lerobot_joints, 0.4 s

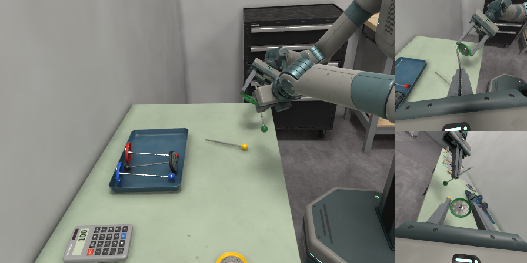R joints 26 23 -48 113 -120 37 -53, 545 117 120, 31 92 -24, 85 -16 50, 67. L joints 51 77 -66 125 -85 37 -26, 513 252 146, 33 -67 -66, -89 -45 2, 4. Torso joints 777. Camera 508 1147 609, 20 -83 -52, -98 -19 -7
{"right_j1.pos": 26.4, "right_j2.pos": 22.8, "right_j3.pos": -48.4, "right_j4.pos": 112.9, "right_j5.pos": -120.3, "right_j6.pos": 37.2, "right_j7.pos": -52.9, "right_grip.pos": 52, "left_j1.pos": 50.6, "left_j2.pos": 76.6, "left_j3.pos": -66.3, "left_j4.pos": 125.0, "left_j5.pos": -85.1, "left_j6.pos": 37.3, "left_j7.pos": -26.1, "left_grip.pos": 3, "t1.pos": 776.8}

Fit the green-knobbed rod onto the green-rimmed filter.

{"right_j1.pos": 26.4, "right_j2.pos": 22.8, "right_j3.pos": -48.4, "right_j4.pos": 112.8, "right_j5.pos": -120.3, "right_j6.pos": 37.2, "right_j7.pos": -52.9, "right_grip.pos": 44, "left_j1.pos": 46.1, "left_j2.pos": 75.4, "left_j3.pos": -66.4, "left_j4.pos": 123.3, "left_j5.pos": -54.8, "left_j6.pos": 27.8, "left_j7.pos": -9.1, "left_grip.pos": 0, "t1.pos": 776.8}
